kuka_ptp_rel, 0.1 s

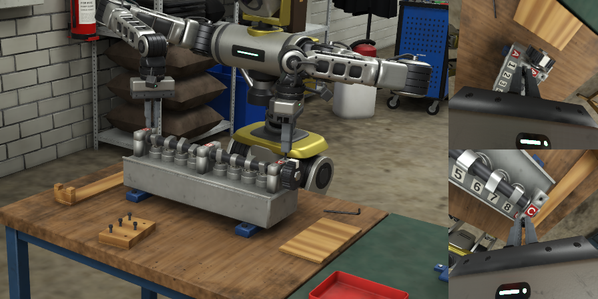R joints 110 31 -106 110 -75 80 -163, 392 -91 180, 0 0 -100, 84 -54 0, 9. L joints 107 78 -96 125 99 -97 160, 337 316 200, 0 0 -100, 92 39 0, 9. Torso joints 395. Base. Camera 1694 1295 738, -72 -62 -31, -66 75 4

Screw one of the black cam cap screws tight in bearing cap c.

R: PTP_REL {A1 -0.10, A2 0.00, A3 -0.06, A4 0.03, A5 -0.12, A6 -0.09, A7 0.03}
R: GRIP(0.4)
L: PTP_REL {A1 -0.68, A2 0.09, A3 -0.32, A4 0.16, A5 -0.68, A6 0.72, A7 -0.02}
L: GRIP(0.0)
